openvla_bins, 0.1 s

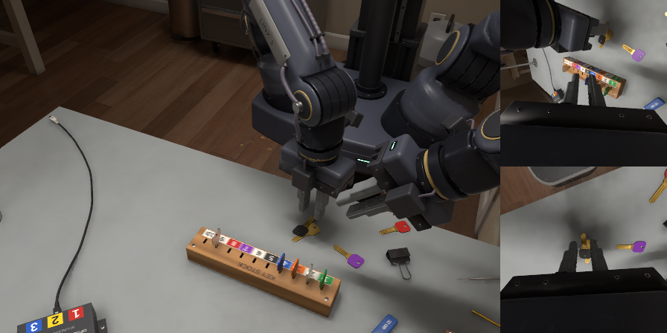R 105 70 777, 1 74 67, 77 42 -48, 20. L 138 52 625, -62 33 71, 64 73 23, 14. Camera 609, -1 -74 -67

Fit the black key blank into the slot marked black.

128 131 131 128 128 128 47 128 128 128 128 128 128 32
